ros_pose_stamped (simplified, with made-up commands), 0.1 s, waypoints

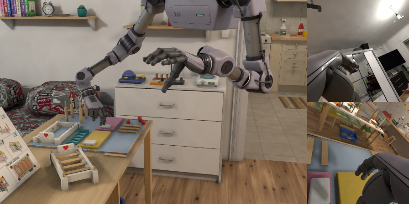R 217 -502 81, 1 1 -100, 3 100 1, 68, tips 15 5 125, 24 89 126, 5 88 125, -11 40 66, -27 38 60. L 476 232 478, 80 -27 -54, -56 -1 -83, 96, tips 15 12 123, 26 -105 124, 5 -106 125, -16 -106 122, -40 -102 103. Base. Camera 1130 936 679, -65 -71 -28, -74 67 0
right_pose: {position: {x: 0.2174, y: -0.5023, z: 0.0809}, orientation: {x: 0.013, y: 1.000, z: 0.003, w: 0.004}}
right_gripper: {position: 0.0681}
right_thumb: {thumb_x: 0.0148, thumb_y: 0.0052, thumb_z: 0.1246}
right_index: {index_x: 0.0243, index_y: 0.0885, index_z: 0.1256}
right_middle: {middle_x: 0.0050, middle_y: 0.0882, middle_z: 0.1251}
right_ring: {ring_x: -0.0113, ring_y: 0.0399, ring_z: 0.0661}
right_little: {little_x: -0.0270, little_y: 0.0376, little_z: 0.0596}
left_pose: {position: {x: 0.4761, y: 0.2323, z: 0.4779}, orientation: {x: -0.578, y: 0.660, z: -0.415, w: 0.239}}
left_gripper: {position: 0.0960}
left_thumb: {thumb_x: 0.0150, thumb_y: 0.0120, thumb_z: 0.1231}
left_index: {index_x: 0.0259, index_y: -0.1055, index_z: 0.1244}
left_middle: {middle_x: 0.0050, middle_y: -0.1062, middle_z: 0.1253}
left_ring: {ring_x: -0.0161, ring_y: -0.1063, ring_z: 0.1217}
left_little: {little_x: -0.0397, little_y: -0.1020, little_z: 0.1032}
base: {forward: 0.0000, left: 0.0000, turn_left: 0.000}

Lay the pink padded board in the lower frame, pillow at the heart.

right_pose: {position: {x: 0.1932, y: -0.5141, z: 0.0759}, orientation: {x: -0.127, y: 0.992, z: 0.001, w: 0.001}}
right_gripper: {position: 0.0686}
right_thumb: {thumb_x: 0.0149, thumb_y: 0.0050, thumb_z: 0.1245}
right_index: {index_x: 0.0247, index_y: 0.0887, index_z: 0.1256}
right_middle: {middle_x: 0.0050, middle_y: 0.0888, middle_z: 0.1251}
right_ring: {ring_x: -0.0113, ring_y: 0.0399, ring_z: 0.0669}
right_little: {little_x: -0.0270, little_y: 0.0384, little_z: 0.0596}
left_pose: {position: {x: 0.4752, y: 0.2321, z: 0.4782}, orientation: {x: -0.578, y: 0.660, z: -0.415, w: 0.239}}
base: {forward: 0.0001, left: 0.0001, turn_left: 0.000}
